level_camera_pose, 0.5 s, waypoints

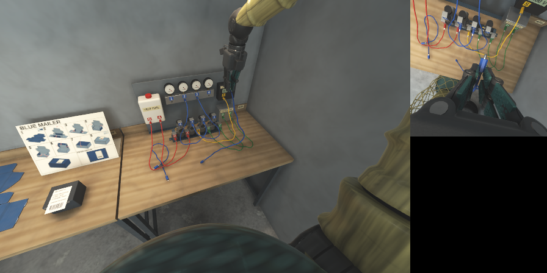R 113 294 647, -4 99 11, 95 0 33, 12. Base. Head -17 44. Camera 760, 0 69 72, 100 0 0
R528573412496599511595500533012 B500500500 E500500

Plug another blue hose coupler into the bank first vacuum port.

R553617425496599511595500532000
